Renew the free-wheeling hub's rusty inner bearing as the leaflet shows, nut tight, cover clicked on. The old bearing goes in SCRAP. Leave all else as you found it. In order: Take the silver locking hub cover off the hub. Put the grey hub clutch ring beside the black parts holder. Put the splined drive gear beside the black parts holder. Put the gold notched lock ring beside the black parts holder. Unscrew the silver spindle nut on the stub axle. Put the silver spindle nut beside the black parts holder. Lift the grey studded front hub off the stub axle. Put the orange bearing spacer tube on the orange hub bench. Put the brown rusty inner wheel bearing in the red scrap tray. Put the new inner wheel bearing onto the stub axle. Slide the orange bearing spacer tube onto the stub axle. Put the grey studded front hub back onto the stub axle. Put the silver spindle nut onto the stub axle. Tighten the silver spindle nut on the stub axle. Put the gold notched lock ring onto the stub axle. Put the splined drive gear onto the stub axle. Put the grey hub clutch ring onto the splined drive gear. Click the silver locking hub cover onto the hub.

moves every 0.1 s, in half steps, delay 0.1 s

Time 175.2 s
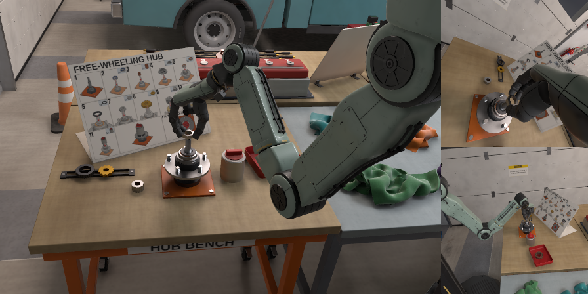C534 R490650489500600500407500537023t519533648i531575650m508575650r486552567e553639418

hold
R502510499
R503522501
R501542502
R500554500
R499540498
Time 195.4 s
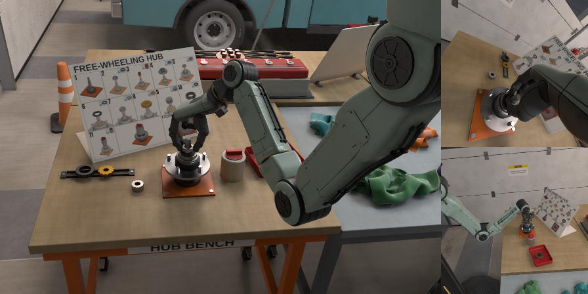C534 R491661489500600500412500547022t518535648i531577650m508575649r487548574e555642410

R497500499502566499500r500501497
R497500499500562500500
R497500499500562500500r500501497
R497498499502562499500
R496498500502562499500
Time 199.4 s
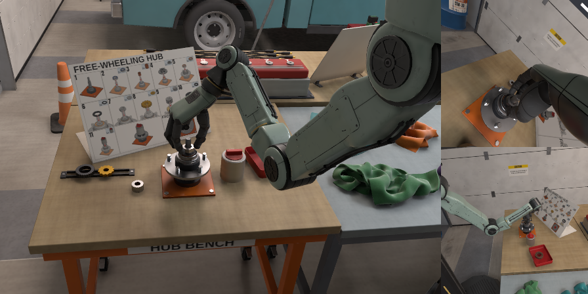C534 R490661489500600500408500461028t520532648i531580650m508578650r487548580e549631431

R500500500499524498500t499500500m500499499
R500502500499562498500t500506499i500497500m500496498r500500498
R500500500500582500500t501512497i499494499m500491497r500500496
R501498497501586502500t502515496i499493498m500491497
R500500496503582501500r500500496
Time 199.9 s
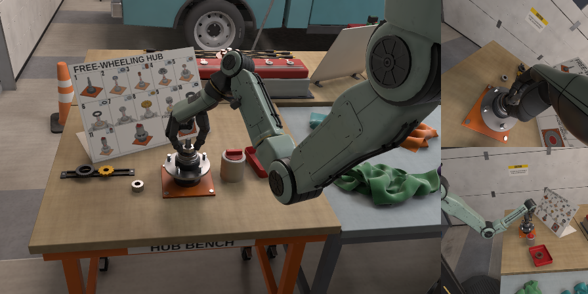C534 R491661489500600499400501508023t518535648i530579649m508575649r487548577e554639419

R497500497502576499500t503514496i499493498m500493498r500500497
R497498497502572499500r500500497
R497498497502568499500t504514496r500501497
R497498497500564500500r500501497
R497498497501562502500
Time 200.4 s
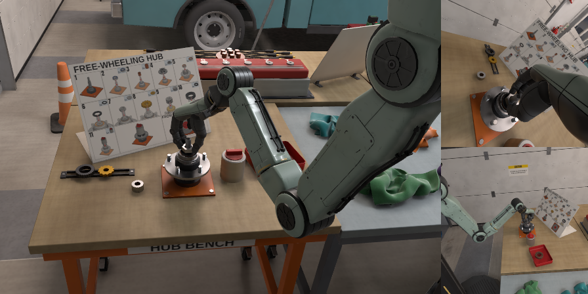C534 R491661489500600499429501571022t518535648i530578649m508574649r487549572e555644406

R495498498502562499500r500501497
R495498498502562499500
R496498500502562499500
R496498500500562500500t504515496r500501498
R494498500500566500500
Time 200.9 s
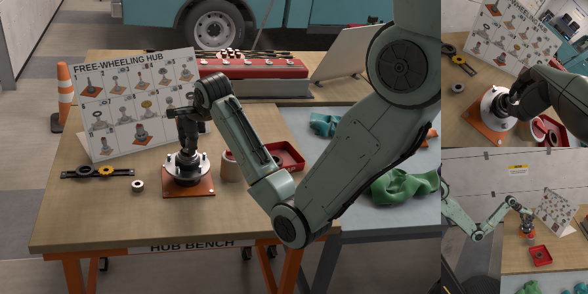C534 R491661489500600500482500598022t518535648i530578649m508574649r487550569e551644403

R494498500499570498500
R494498502499574498500
R495498504499580498500
R495498504502564499500t503508498i500497499m500497499
R495498504502532499500t500501500i500501500m500501500
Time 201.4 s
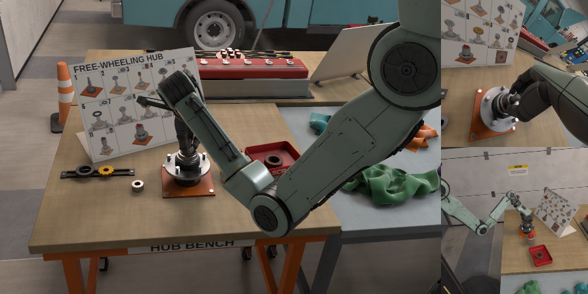C534 R491662488500600500549500587022t518535648i530577649m508574649r487551567e538638408

R497498503499512498500t501500500
Rt501500500i500502500m500501500
R497498503500482500500t502500500m500501500
R496500501500446500500t502500500i500502500m500502500
R500500500500426500500t502496500i500505501m500505500r500500501
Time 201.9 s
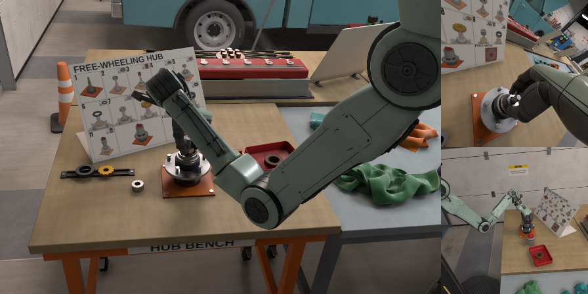C534 R491661489500600500552500585027t517532648i530579649m508576649r487551567e538638408

R500500500500422500500t502495500i500506501m500510500r500498506
R500500500500426500500t501495500m500510500r500497508
R499500498501432502500t501498500i500502500m500505500r500497508
R499500498499436503500r500500506
R500502500498438501500m500498500r500500504
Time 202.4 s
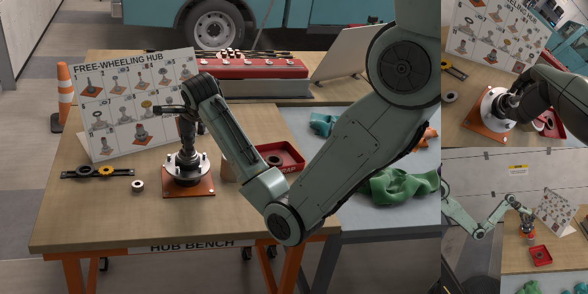C534 R490661489501600500478500598040t520527648i530585650m508587650r487548576e552644403

R503502501501438502500r500501503
R503502501501438502500
R500500500498438501500
R500500500498436501500
R500502500498434501500
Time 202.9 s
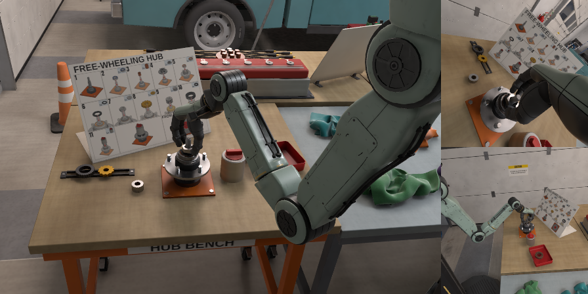C534 R490661489500600501426500568039t520527648i530585650m508585649r487549579e555643407

R501500502498430501500
R503500501498424501500
R502500499498418501500
R500502500497414499500
R500500500497412499500
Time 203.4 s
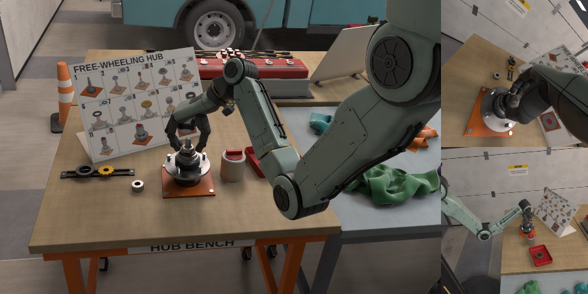C534 R491661489500600501400500500039t520527648i530585650m508585649r487549579e553636423

R501498502497428499500t500502500i500498500m500498500
Rt500504500i500496500m500496500
Rm500496500
Rt500504500i500496500m500496500
Rt500503500i500496500m500496500
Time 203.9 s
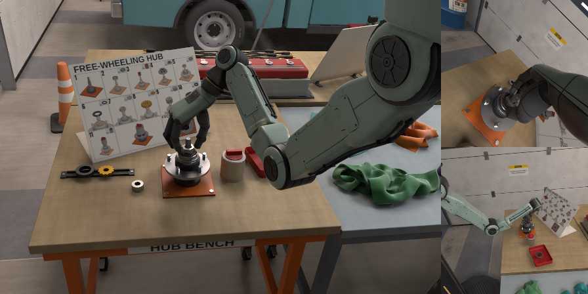C534 R490661489500600500408500461033t520530648i530582650m508582650r487549579e549631431

Rt500503500i500496500m500496500
R500502500t499503500i500501500m500501500
R502500499500504500500t499503500
R502500499500534500500t500503499i500497499m500497499
R500502500500570500500t501508498i500493499m500493498r500500497
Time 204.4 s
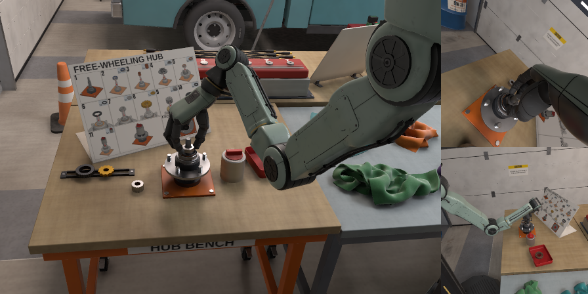C534 R491661489500600500406500466028t519534649i530581650m508581650r487549579e551633429

R499500498500584500500t502515496i499490498m500491497
R499498496502584499500m500494498r500500496
R499500496503580501500t503515496i499492498r500500497
R497500497503576501500m500495499r500500497
R497498499500572500500t504515496r500500497
